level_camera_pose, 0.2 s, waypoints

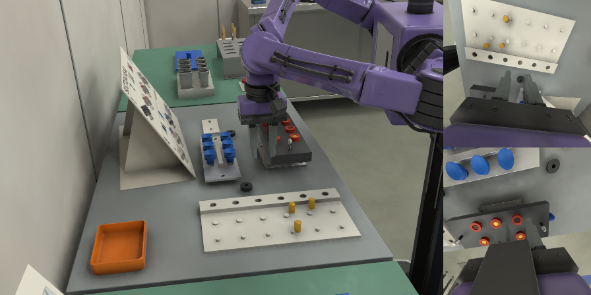R 102 480 1178, 0 100 1, -10 -1 99, 36. L 65 450 887, 0 100 0, -100 0 -10, 28. Base. Camera 595, -2 44 90, 100 5 0
R525620544500600501490499599036 L516612472500600500400500490028 B500500500

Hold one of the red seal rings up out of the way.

R525626544500600500490500600036
